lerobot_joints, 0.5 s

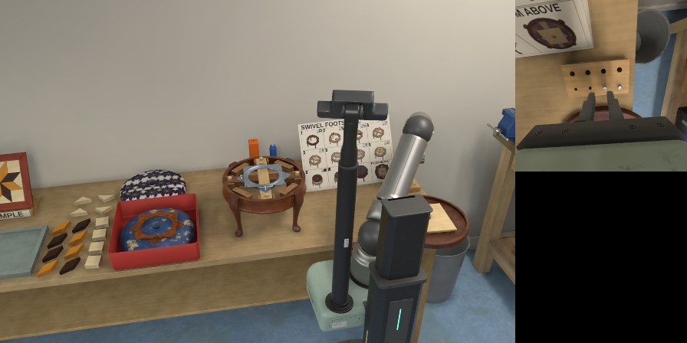R joints 48 41 20 85 -15 58 -23, 522 -335 76, -1 1 -100, -2 -100 -1, 21. Torso joints 409. Base. Camera -1092 526 1224, 84 -11 -53, -16 -99 -5
{"j1.pos": 48.1, "j2.pos": 40.7, "j3.pos": 20.1, "j4.pos": 85.0, "j5.pos": -15.2, "j6.pos": 57.6, "j7.pos": -22.8, "grip.pos": 19, "t1.pos": 408.8, "forward.pos": 0.0, "left.pos": 0.0, "turn_left.pos": 0.0}

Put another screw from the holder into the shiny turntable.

{"j1.pos": 48.2, "j2.pos": 42.8, "j3.pos": 19.8, "j4.pos": 84.4, "j5.pos": -16.2, "j6.pos": 55.9, "j7.pos": -22.7, "grip.pos": 19, "t1.pos": 409.2, "forward.pos": 0.0, "left.pos": 0.1, "turn_left.pos": 0.0}
